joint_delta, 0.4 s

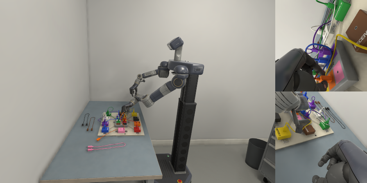R joints 100 87 -109 101 118 -48 -49, 362 -373 964, -8 12 -99, 82 57 0, 11, tips 15 28 124, 15 65 126, 6 44 74, -10 41 66, -22 39 59. L joints -27 51 -76 50 -2 -103 74, 480 -43 859, 11 61 -78, -98 -9 -20, 1, tips 14 -36 123, 16 -60 126, 7 -45 63, -10 -43 56, -22 -42 51. Torso joints 649. Base. Camera 536 1283 1485, -12 -95 -27, -99 11 5

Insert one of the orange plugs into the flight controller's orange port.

R499499500499500500500500t500500500i500500500m500500500r500500500l501501499 L499501501499500500500507t501506501i499496499m500501507r500501504l500502505 B500500500
